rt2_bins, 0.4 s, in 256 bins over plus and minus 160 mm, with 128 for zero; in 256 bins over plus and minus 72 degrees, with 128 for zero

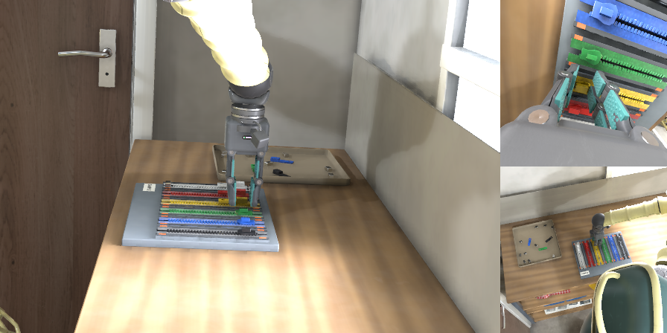R 541 -450 48, 1 0 -100, -84 55 -1, 28. Base. Camera -390 -1676 509, 59 77 -26, 80 -59 6

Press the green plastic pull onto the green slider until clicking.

0 140 142 147 128 128 128 191 128 128 128
